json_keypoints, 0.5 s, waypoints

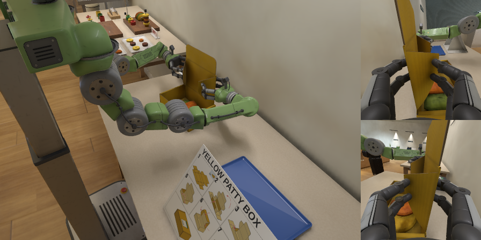R 603 -89 997, 0 100 -10, 99 1 13, 43, tips 18 -29 146, 18 29 146, -18 27 146, -18 -29 146. L 600 87 997, 3 -99 -10, -99 -2 -13, 41, tips 18 29 146, 18 -28 146, -18 -26 145, -18 29 146. Base. Camera -75 -823 1618, 44 63 -65, 82 -57 0
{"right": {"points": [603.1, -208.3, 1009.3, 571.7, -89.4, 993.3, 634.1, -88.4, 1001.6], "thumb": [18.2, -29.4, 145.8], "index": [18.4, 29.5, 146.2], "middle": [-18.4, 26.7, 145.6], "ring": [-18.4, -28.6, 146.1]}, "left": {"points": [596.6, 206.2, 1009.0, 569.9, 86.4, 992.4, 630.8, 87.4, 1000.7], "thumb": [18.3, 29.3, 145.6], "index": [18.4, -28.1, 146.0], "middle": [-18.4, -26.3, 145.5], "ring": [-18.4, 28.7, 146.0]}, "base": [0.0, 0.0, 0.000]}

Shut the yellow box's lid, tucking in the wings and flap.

{"right": {"points": [593.2, -208.5, 1010.0, 579.9, -89.5, 993.8, 606.8, -88.7, 1001.7], "thumb": [18.2, -13.1, 143.1], "index": [18.4, 8.8, 141.4], "middle": [-18.4, 7.5, 141.6], "ring": [-18.4, -7.9, 141.3]}, "left": {"points": [583.2, 203.7, 1007.8, 569.4, 83.9, 990.9, 609.1, 84.9, 1002.7], "thumb": [18.3, 19.7, 144.8], "index": [18.4, -16.3, 143.8], "middle": [-18.4, -16.8, 144.5], "ring": [-18.4, 16.6, 143.8]}, "base": [0.0, -0.1, 0.000]}
